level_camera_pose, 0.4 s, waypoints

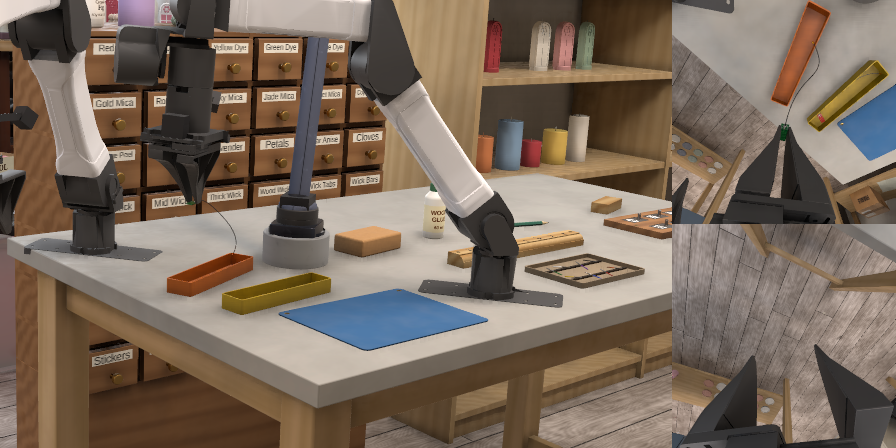R -414 317 1313, 1 100 4, 97 0 -25, 75. L -170 296 1439, -5 100 -1, 97 5 -25, 9. Camera 432, 1 22 98, 100 -5 0
R396579578501600504597500475075 L457574610495600499597505475009

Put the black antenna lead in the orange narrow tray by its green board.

R397579578 L455592611501600500599499487005
